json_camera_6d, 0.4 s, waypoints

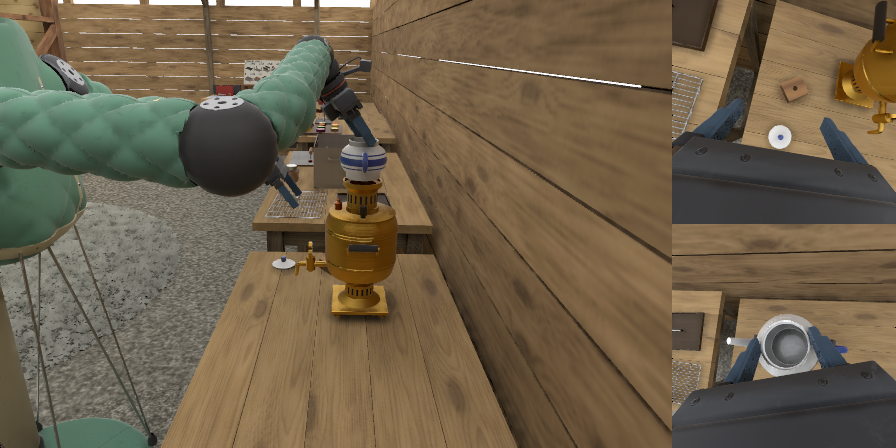R 65 -198 1076, 54 72 42, 26 34 -91, 67. L -119 -78 1386, 57 77 29, 0 35 -94, 108. Base. Camera 628, 1 -94 -35
{"right": {"position": [0.065, -0.198, 1.076], "rotation": [0.799, -0.602, 0.003, 0.256, 0.335, -0.907], "gripper": 0.067}, "left": {"position": [-0.119, -0.078, 1.386], "rotation": [0.824, -0.530, -0.201, -0.003, 0.350, -0.937], "gripper": 0.108}, "base": [0.000, 0.000, 0.000]}

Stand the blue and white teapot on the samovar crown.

{"right": {"position": [0.066, -0.193, 1.078], "rotation": [0.801, -0.599, -0.002, 0.248, 0.335, -0.909], "gripper": 0.057}, "left": {"position": [-0.119, -0.078, 1.386], "rotation": [0.824, -0.530, -0.202, -0.003, 0.351, -0.936], "gripper": 0.108}, "base": [0.000, 0.000, 0.000]}
